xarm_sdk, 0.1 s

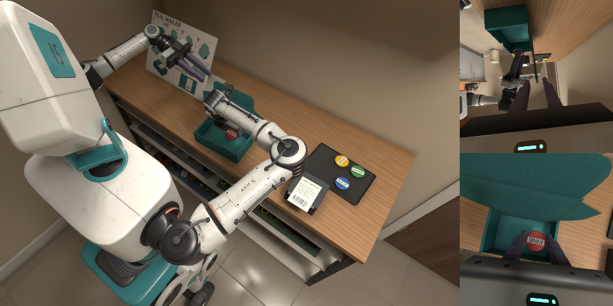R 516 -36 903, 37 2 -93, 8 -100 1, 51. L 581 145 1051, 3 -94 -35, 100 4 -4, 34. Base. Camera -5 -419 1701, 44 34 -83, 59 -81 -2
right.set_servo_cartesian([515.7, -35.7, 902.8, 179.5, -21.8, 4.5])
right.set_gripper_position(342)
left.set_servo_cartesian([580.8, 144.5, 1050.5, -173.9, 69.2, 98.3])
left.set_gripper_position(226)
base.move(0.0, 0.0, 0.0)

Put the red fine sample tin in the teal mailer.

right.set_servo_cartesian([513.5, 4.3, 901.6, 179.8, -22.2, 3.0])
right.set_gripper_position(263)
left.set_servo_cartesian([580.8, 144.7, 1050.6, -173.8, 69.3, 98.3])
